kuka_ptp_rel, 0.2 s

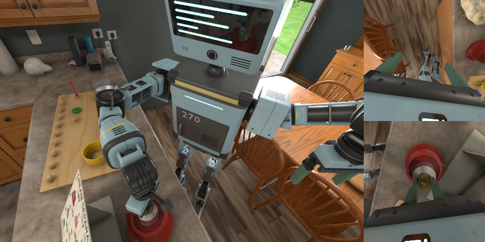R joints 107 8 -94 71 -81 90 -35, 503 -8 197, 1 0 -100, 99 15 1, 30. L joints 16 116 22 115 128 -104 63, 271 403 388, 0 0 -100, 49 -87 0, 110. Torso joints 515. Base. Camera 652 164 797, -66 -30 -69, -47 88 6

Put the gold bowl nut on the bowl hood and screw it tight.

R: PTP_REL {A1 0.44, A2 -0.15, A3 -0.75, A4 -0.28, A5 0.64, A6 -0.36, A7 21.45}
R: GRIP(24.4)
L: PTP_REL {A1 -0.11, A2 0.07, A3 0.03, A4 -0.08, A5 0.00, A6 0.06, A7 -0.06}
